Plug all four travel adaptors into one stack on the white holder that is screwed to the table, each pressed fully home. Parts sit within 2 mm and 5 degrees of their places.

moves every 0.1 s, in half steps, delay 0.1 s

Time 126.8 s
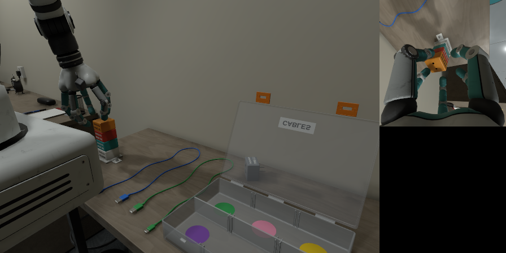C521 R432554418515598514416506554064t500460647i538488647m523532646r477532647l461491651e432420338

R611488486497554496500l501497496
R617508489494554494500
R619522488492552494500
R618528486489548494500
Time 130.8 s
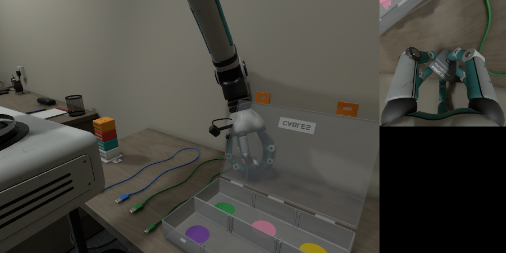C521 R540587391521592467539523589051t500466647i530490647m520528647r481526646l469490646e484451361

Ri499500500l504501500
Rr503496500l504501500
Rm501500500r503496500l504501500
Ri501500500r503496500l504501500
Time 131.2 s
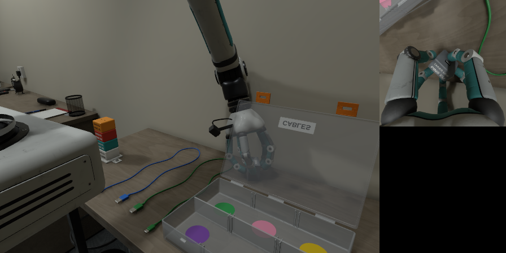C521 R540587391521592467539523589048t500465647i529490647m520528646r485521647l475491646e484451361

Rr503496500l504502500
Rr503496500l504502500
Rr500500499l504502500
Rr499501499l504501500
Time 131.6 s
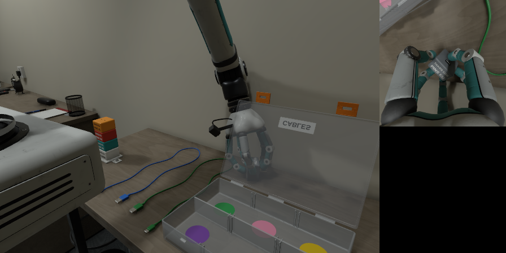C521 R540587391521592467539523589047t500464647i530490647m521528646r487519647l478493646e484451361

Rl504501500
Rl505501500
R499500497l505501500
Rl506502500
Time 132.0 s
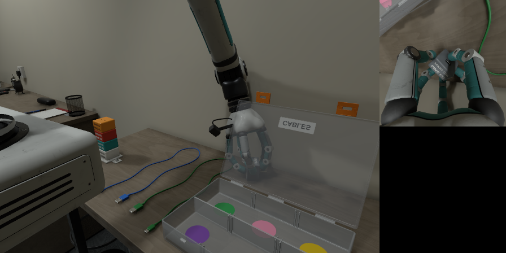C521 R540586391521592467539523589048t500464647i530491647m521528646r486520646l481494648e484451361

Rl507502499
Ri499500500l504501498
Rt500505499i493502498m496495499r503495498l509502495
Rt500509497i487504495m493490496r507491495l515504491
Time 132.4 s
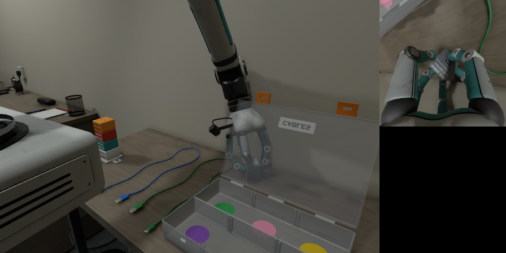C521 R540586391522592467539523589048t500464647i530491647m521528646r486520646l482495648e484451361

Rt500511496i484505493m491488494r509488493l518505489
hold
Rt500510496m493489495r506489494l517505491
Rl516505491
Rm494489495
R499500497
R495490502500506500500
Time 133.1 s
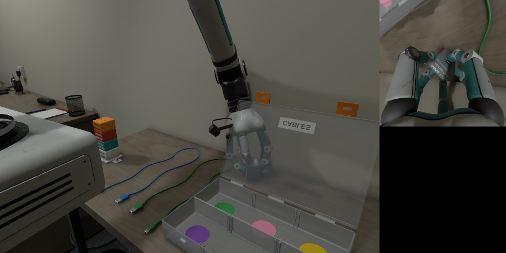C521 R540586391522592467539523589043t500467646i528491646m518526646r488518645l483495647e484451361

R487480507501510498500
R477474517501510498500
R463474528500508500500
R445472543
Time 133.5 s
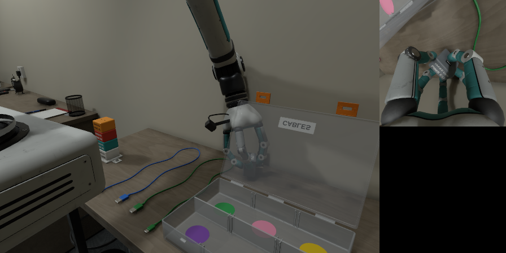C521 R536583394520592466545522587043t500467646i528491646m518526646r488519645l483495647e480449362

R432474557i485504493m494488495r505488493
R423478561500498500500
R417482563500494500500
R416486564502492501500
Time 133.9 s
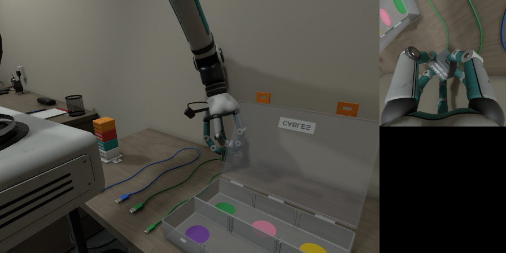C521 R521578407521592466545522587042t500467646i528491646m518526646r488518645l483495647e471447367

R416488564502494501500
R417492563502494501500
R415496562502492501500
R415500562502494501500m495488495r504487493l515505492
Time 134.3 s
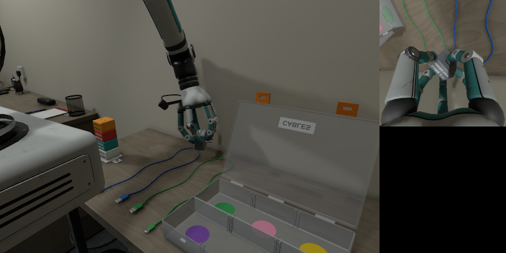C521 R503576421522592468540521589042t500467646i528491646m518526646r488518645l483495647e461448372

R417504563502494501500
R420510562
R425518556502498501500
R441524543502500501500
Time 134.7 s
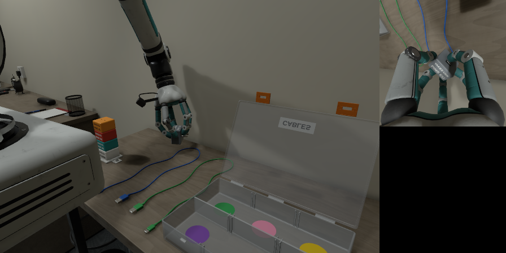C521 R485578435523592469537521591042t500467646i528491646m518526646r488518645l483495647e452455379

R456526531501504503500
R474526520499506502500
R485524510499504502500
R492520503499504502500
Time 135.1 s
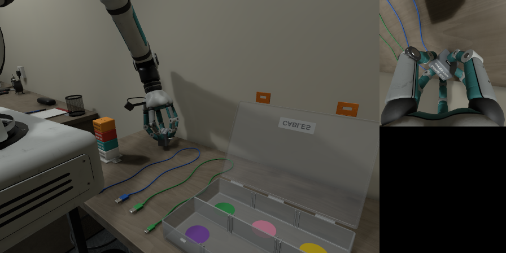C521 R476584442522592468539522590042t500467646i528491646m518526646r488518645l483495647e449462384

R497516501499504502500
Rt500510496m496487495r503486493
R501502498
hold
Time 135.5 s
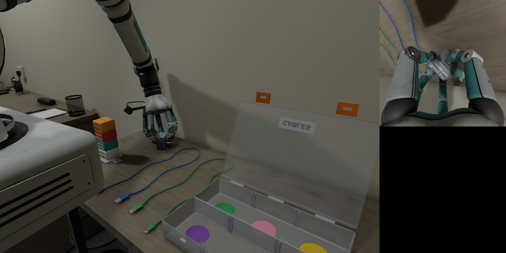C521 R475586442521592467540523589042t500466646i528491646m518526645r487518645l483495647e450464385

hold
R501500498t500505498i492502497m498494498r502493497l507503497
Rt500501500i499500500m500500501r501500500l501500500
R501498498t500499500i501500500m500501500r500501500l499500500
R502496496m501501500r499501500
R502490496t500499500i500500499r499501500l499500500
R499484497i501500500m501501500r499502500l499499500
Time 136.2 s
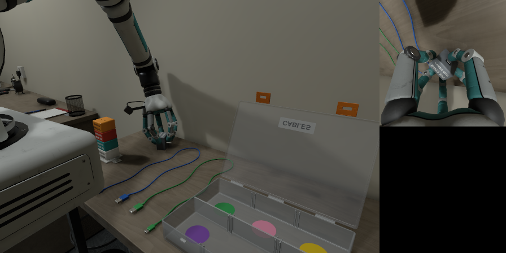C521 R475586442520592467540523589045t500464647i529491647m519527646r487519646l482495647e450464385

R499474497t500496500i505498500m503504500r497504500l495498500
R499466497500498500500t500492500i509497500m505507500r492511501l489496499
R501464498497486501500m505506500r491512501l487496499
R499466497494470503500t500497500l487496500
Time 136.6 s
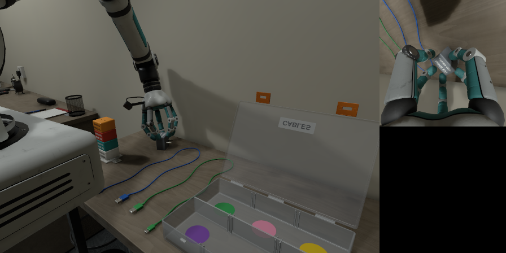C521 R475582442521592467540523589055t500460647i534489646m522531646r483523646l477493647e449461383

R499466497492454507500m501501500l488496500
R499462497489444508500t500502500m500499500
R498462499487438507500t500503500
R497466501487438507500
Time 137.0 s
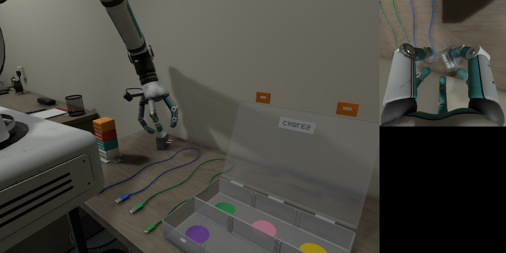C521 R475573442528591470504531595067t500458647i538488646m524534646r477532647l462488647e446454380

R496472500483438507500
R497476501481438506500
R497482501481438506500
R497482501479438505500
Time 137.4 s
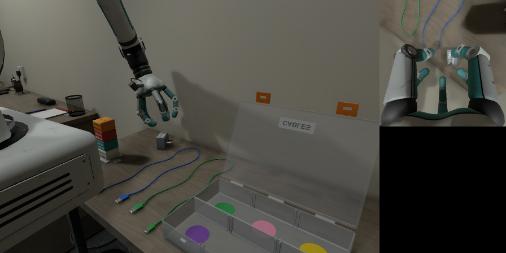C521 R475568443537589474459541582065t500460647i538488646m524533646r476532647l461488647e443450378

R496486500478438504500
R496492500475440505500
R496494503475440505500
R495496504473440504500
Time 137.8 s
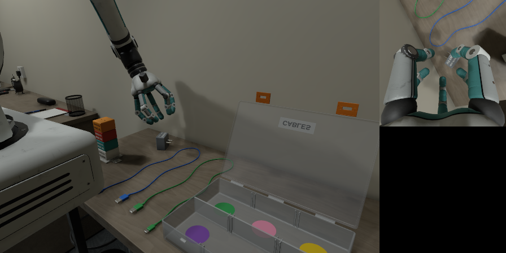C521 R474566444545586477427550546065t500460647i538488646m524533646r476532647l461488647e441449377

R496498503473442504500
R496502503471442503500
R496504503470442502500
R495506502470442502500
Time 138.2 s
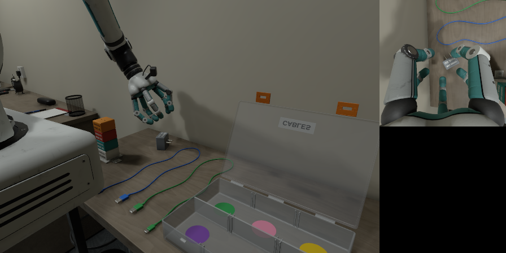C521 R473566445552583481415553499065t500460647i538488646m524533646r476532647l461488647e438450378

R496508500468444501500
R496508500465444502500
R496510503465444502500
R496510503466446500500
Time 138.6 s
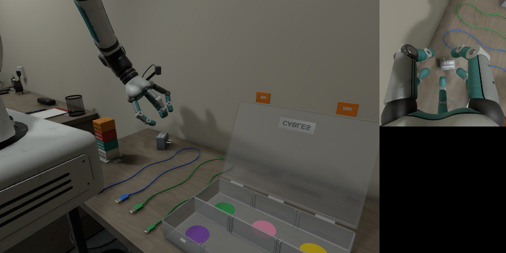C521 R472568446559579484425545451065t500460647i538488646m524533646r476532647l461488647e436452379

R497512501466446500500
R497512501463446501500
R497512501462446500500
R497512501462448500500
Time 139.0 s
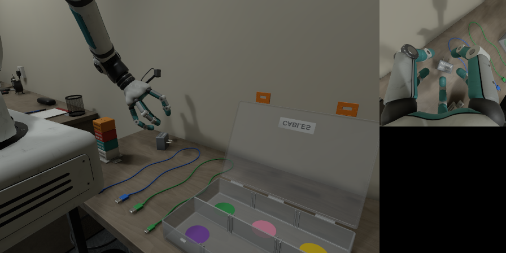C521 R472571447564576487453526416065t500460647i538488646m524533646r476532647l461488647e434454380

R498510499462448498500
R498510499461448497500
R499510497461452497500
R499510497462456498500
